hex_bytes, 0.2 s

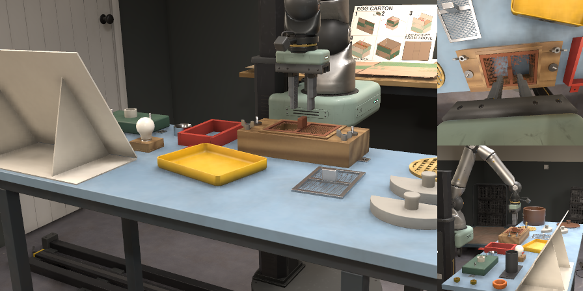R 178 270 1255, 0 100 0, -84 0 54, 30. Base. Camera 385, -1 28 96, 100 4 0

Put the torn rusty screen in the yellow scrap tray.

8007FA89B800800800B97800800800
